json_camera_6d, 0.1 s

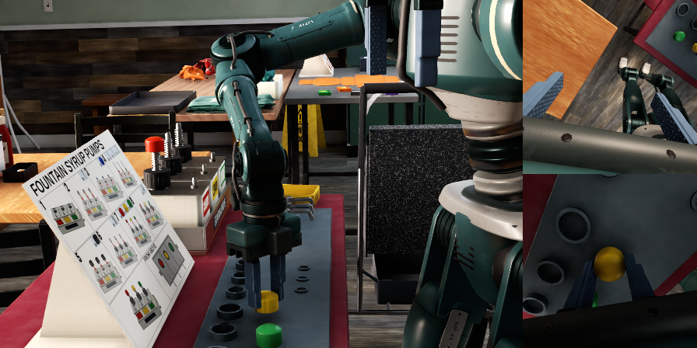R 7 186 1231, 3 97 22, 76 -17 63, 35. L 144 -110 840, 3 97 23, -26 -21 94, 110. Base. Camera 499, -3 -97 -23
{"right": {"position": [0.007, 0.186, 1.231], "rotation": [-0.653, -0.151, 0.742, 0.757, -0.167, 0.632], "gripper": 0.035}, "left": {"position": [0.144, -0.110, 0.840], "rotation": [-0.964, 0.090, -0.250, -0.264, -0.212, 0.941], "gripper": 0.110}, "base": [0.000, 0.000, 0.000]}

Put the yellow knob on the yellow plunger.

{"right": {"position": [0.001, 0.147, 1.256], "rotation": [-0.698, -0.141, 0.703, 0.716, -0.176, 0.676], "gripper": 0.001}, "left": {"position": [0.144, -0.110, 0.840], "rotation": [-0.964, 0.089, -0.250, -0.263, -0.212, 0.941], "gripper": 0.110}, "base": [0.000, 0.000, 0.000]}
